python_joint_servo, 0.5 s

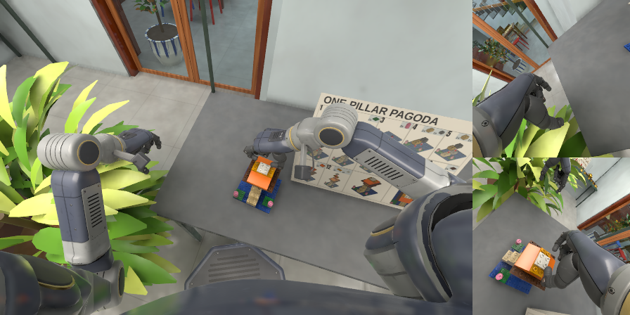R joints 70 61 -94 123 68 -65 -9, 370 -120 140, 2 0 -100, 51 86 1, 23, tips 17 20 108, 17 73 109, 7 44 68, -10 42 59, -22 41 54. L joints 57 19 -52 123 28 -96 -9, 422 201 143, 1 -1 -100, -94 34 -2, 47, tips 15 -4 125, 15 -89 125, 6 -43 74, -10 -40 66, -22 -39 59. Torso joints 537. Base. Camera 99 -8 643, 51 -6 -86, -12 -99 0
right.servo_j([1.219, 1.057, -1.634, 2.146, 1.189, -1.142, -0.165])
right.gripper.move(0.023)
right.move_thumb(0.017, 0.020, 0.108)
right.move_index(0.017, 0.073, 0.109)
right.move_middle(0.007, 0.044, 0.068)
right.move_ring(-0.010, 0.042, 0.059)
right.move_little(-0.022, 0.041, 0.054)
left.servo_j([0.995, 0.327, -0.907, 2.150, 0.490, -1.671, -0.157])
left.gripper.move(0.047)
left.move_thumb(0.015, -0.004, 0.125)
left.move_index(0.015, -0.089, 0.125)
left.move_middle(0.006, -0.043, 0.074)
left.move_ring(-0.010, -0.040, 0.066)
left.move_little(-0.022, -0.039, 0.059)
torso.move(0.537)
base.move(0.000, 0.000, 0.000)

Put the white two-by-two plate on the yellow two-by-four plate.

right.servo_j([0.886, 1.163, -1.431, 1.731, 1.349, -1.124, -0.289])
right.gripper.move(0.046)
right.move_thumb(0.015, 0.005, 0.123)
right.move_index(0.015, 0.090, 0.124)
right.move_middle(0.007, 0.044, 0.074)
right.move_ring(-0.011, 0.041, 0.065)
right.move_little(-0.022, 0.041, 0.057)
left.servo_j([0.994, 0.331, -0.906, 2.152, 0.492, -1.674, -0.154])
left.move_little(-0.021, -0.039, 0.059)
torso.move(0.536)
